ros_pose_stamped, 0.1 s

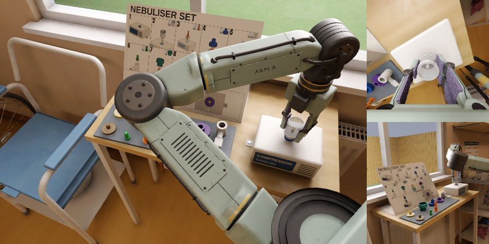R 424 -284 112, 0 0 -100, -100 -8 0, 38. Camera 251 179 647, 53 -37 -77, -61 -79 -4
pose: {position: {x: 0.4236, y: -0.2840, z: 0.1123}, orientation: {x: 0.734, y: -0.679, z: -0.002, w: 0.000}}
gripper: {position: 0.0380}

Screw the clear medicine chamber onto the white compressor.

pose: {position: {x: 0.4227, y: -0.2836, z: 0.1103}, orientation: {x: 0.642, y: -0.766, z: -0.008, w: 0.000}}
gripper: {position: 0.0532}
